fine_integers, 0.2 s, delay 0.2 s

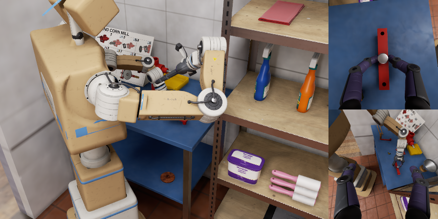R 356 -29 415, -18 76 -63, 96 28 7, 126, tips 0 -74 146, 0 74 147. L 477 186 30, 24 -41 -88, -87 -49 -1, 18, tips 0 18 145, 0 -17 146. Base. Camera -214 -1123 1104, 36 74 -57, 89 -45 -2
35560,-2934,41550,-13836,-19175,-7360,12610,0,-7439,14612,0,7364,14674,47692,18613,2978,24474,-14365,6234,1823,0,1777,14537,0,-1706,14575,0,0,0

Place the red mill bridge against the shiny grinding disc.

35533,-2920,41566,-13838,-19174,-7354,12610,0,-7436,14613,0,7360,14675,47677,18622,7780,24471,-14363,6266,323,0,288,13931,0,471,13665,3,-4,0
